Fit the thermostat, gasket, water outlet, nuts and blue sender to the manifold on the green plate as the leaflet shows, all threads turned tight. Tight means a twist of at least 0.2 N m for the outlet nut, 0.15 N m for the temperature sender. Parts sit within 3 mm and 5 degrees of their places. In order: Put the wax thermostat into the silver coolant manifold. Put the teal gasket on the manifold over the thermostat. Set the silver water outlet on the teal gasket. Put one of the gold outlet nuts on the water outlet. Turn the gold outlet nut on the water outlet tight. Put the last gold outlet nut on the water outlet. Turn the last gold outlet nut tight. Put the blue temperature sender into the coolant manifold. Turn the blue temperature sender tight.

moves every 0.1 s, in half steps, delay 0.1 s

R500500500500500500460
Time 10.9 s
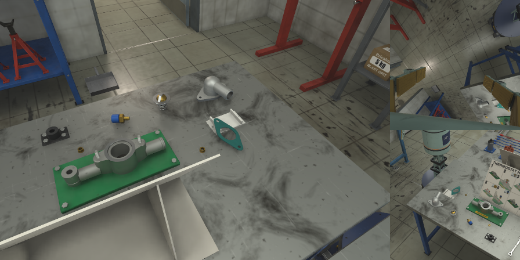C547 R636551452479594528482525405176e690381362

R493502498500498500460
R482506495498496501460
R459514488497492503460
R432520483495486504460
R411526477492480507460
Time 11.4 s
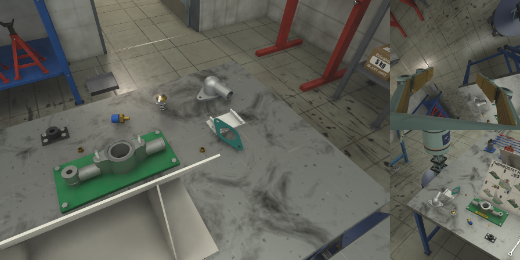C547 R629553450476594525487523403124e687382365

R396528473490476509460
R391528471490472509460
R386526470489470512460
R386528470487470512460
R389528473488470514469
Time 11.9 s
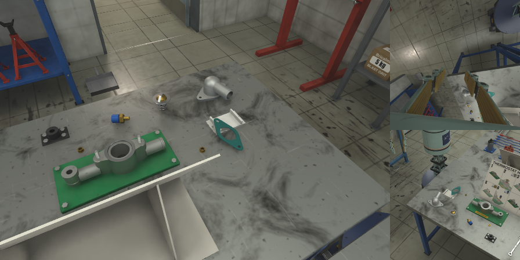C547 R602561442468594511509514401052e672388375

R387526472488470514500
R389526471488470514500
R389526471486468515500
R389528471486468515500
R389528471486468515500
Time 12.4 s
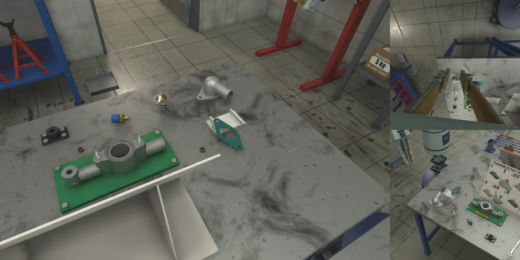C547 R573568435461592491534505406036e655399386

R389528471486468515500
R389528471486468517500
R389530473486470517500
R389530471486470515500
R391530471488470514500
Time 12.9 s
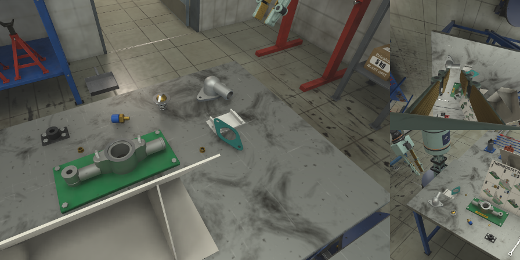C547 R545576427460586470559499419036e636415397

R391530471488470514500
R391532471488470516500
R391534471486472515500
R391534471486474515500
R392536468488474514500
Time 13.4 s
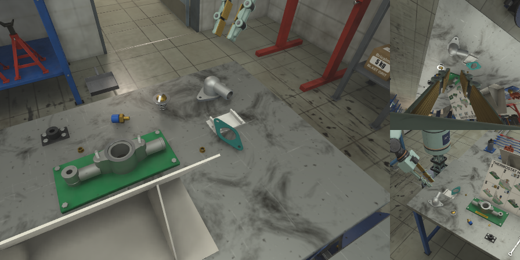C547 R517584419465579450578496438036e614438404

R392538468488474514500
R394540468488476514500
R394544470488476514500
R404546467488478514500
R415552468490482514500
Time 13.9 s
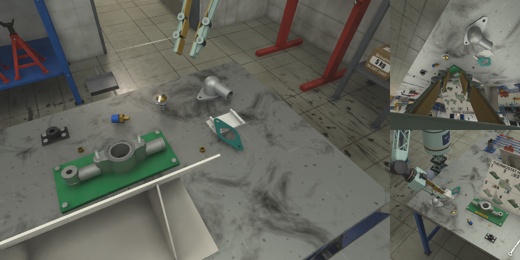C547 R491594410474572436591497460036e593468407

R439546473491488511500
R467536481494494508500
R487522491
R497508497
hold
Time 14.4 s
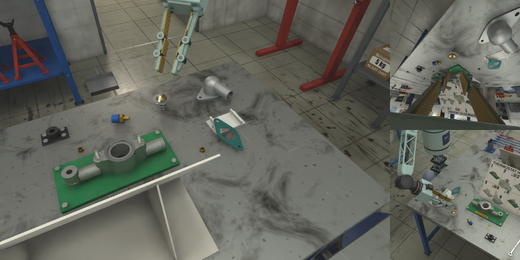C547 R483602406476568431594499466036e586483407

hold
R498502501501502502490
R496512499
R490526495
R480548489498502501500
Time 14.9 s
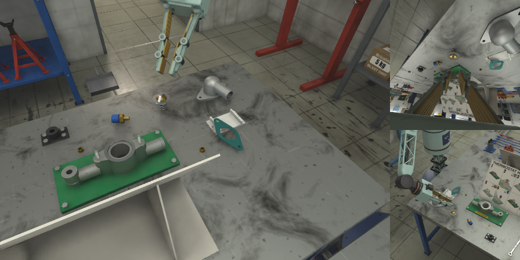C547 R482604406475568431594500465026e586483407

R473564485
R477562486
R485544486501504502500
R493528490
R495522491
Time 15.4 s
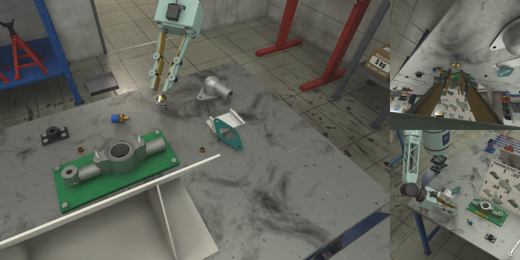C547 R477616402473567431593500464026e581494407

R497514497
hold
hold
R500500500500500500474
hold
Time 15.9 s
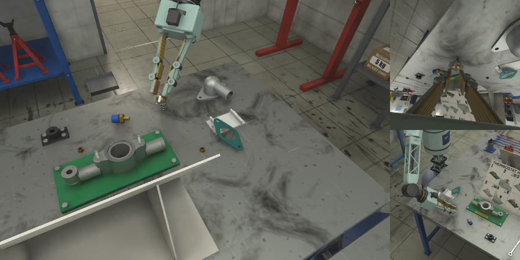C547 R477618401473567431593500464026e581494407

hold
hold
hold
hold
hold
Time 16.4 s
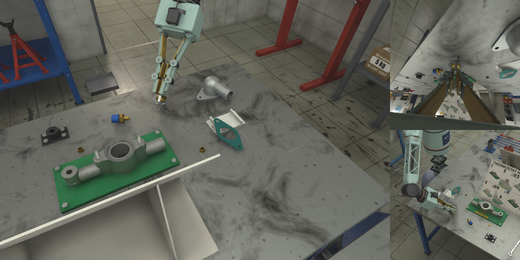C547 R477618401473567431593500464007e581494407

hold
R502494499
R499478498500502500500
R495452483500510500500
R486432462502518499500
R478428436502526499500
R472434415502532499500
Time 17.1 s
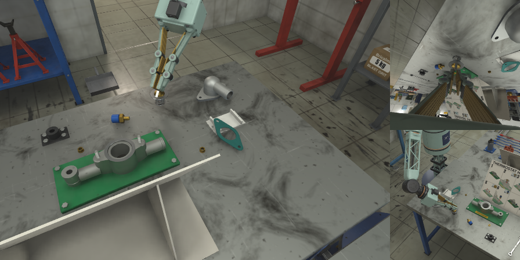C547 R475608396466567434589501455007e584477401

R468446401501534498500
R464452398501536498500
R464460396501536498500
R463468394502536499500
R465478392502536499500
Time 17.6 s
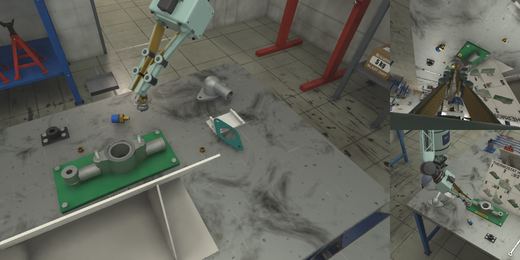C547 R466595371447567448570500429007e586452378

R465488394500536500500
R468508401500532500500
R473526418502526499500
R480534450500518500500
R492530480500510500500
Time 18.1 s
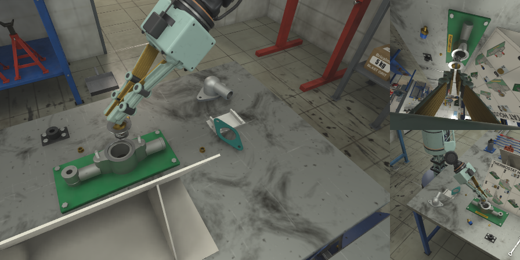C547 R458597347435567465548501412007e582446356

R499516498
hold
hold
hold
R498512501
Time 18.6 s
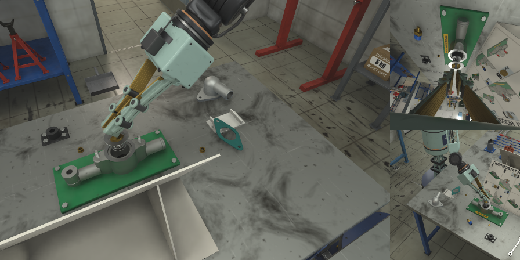C547 R458600345434567466546501411007e581447356

R500526500
R499538498498502501500
R499542498
R500534500
R500528500
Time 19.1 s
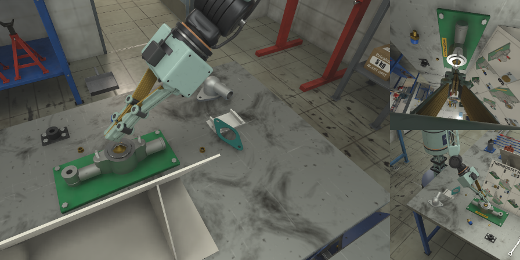C547 R458607345434567466545500411000e578453357

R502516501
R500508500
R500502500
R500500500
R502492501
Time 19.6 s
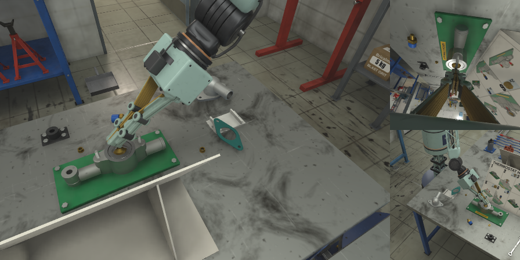C547 R458610345434567466545500411000e577455357

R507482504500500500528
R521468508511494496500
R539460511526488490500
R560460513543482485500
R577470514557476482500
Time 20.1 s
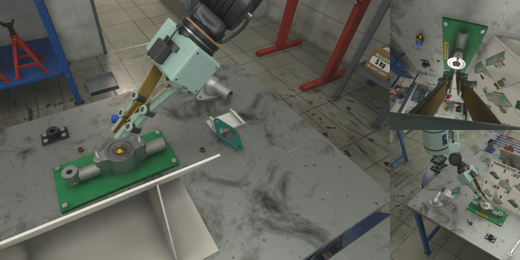C547 R466603348439574473552512415023e584443354

R584482514564474484500
R584490514568472483500
R581498511566474482500
R572502509560476484500
R575512506555476483500
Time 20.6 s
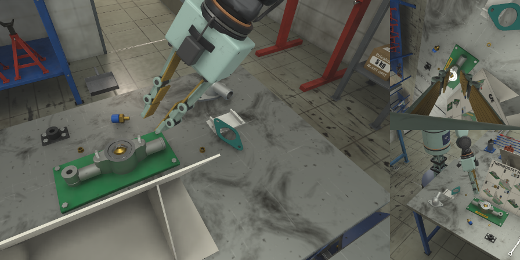C547 R484598352451587504572543446034e593428339

R580516509559472480500
R587520511564470476500
R587520511565470472500
R583518512562468470500
R584520514560466471500
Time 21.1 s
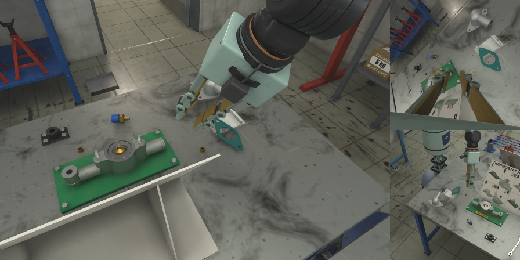C547 R504602354460585535589545493034e594426324

R581522517556464477500
R570522516548466485500
R559524515539466492500
R549532516533466498500
R543540516528466504500
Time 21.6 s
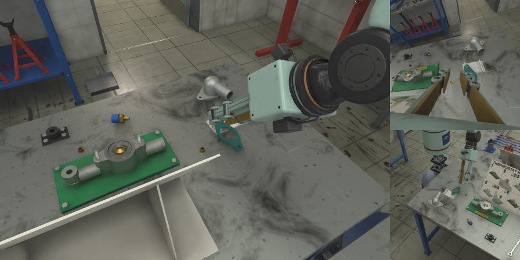C547 R521607359453572551588531537034e588432316

R531542513523470506500
R513538509516478505500
R502528508509488503500
R499516504504496501500
hold
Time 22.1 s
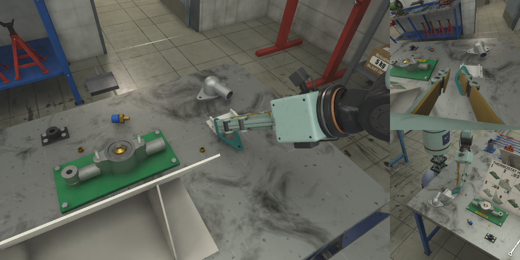C547 R524615362442564551579528555034e579443319

hold
hold
R497508503500500500490
R494518506
R489532512
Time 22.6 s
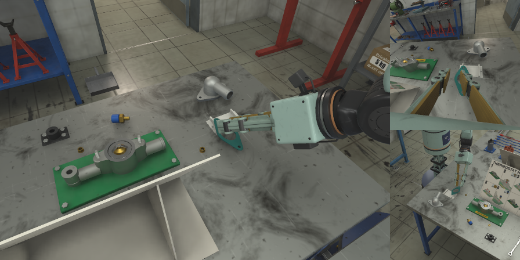C547 R524617362442564551579528555033e578445319

R487538512502500499500
R488534510
R492526507
R494516506
R494514506
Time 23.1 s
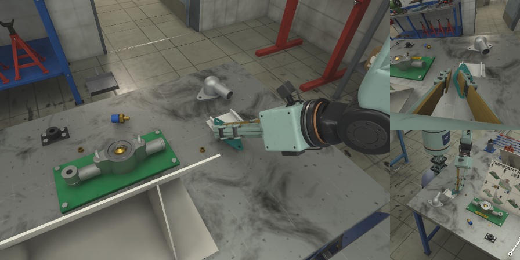C547 R521624364442563552579527555024e573453321

R497510503
hold
hold
R500500500500498500484
hold
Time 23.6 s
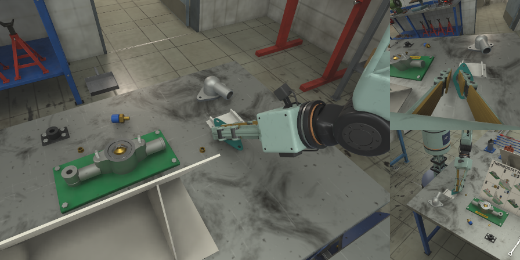C547 R521626365442563551579527555024e573454321

hold
hold
hold
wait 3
R500488500
R500478500499498498500
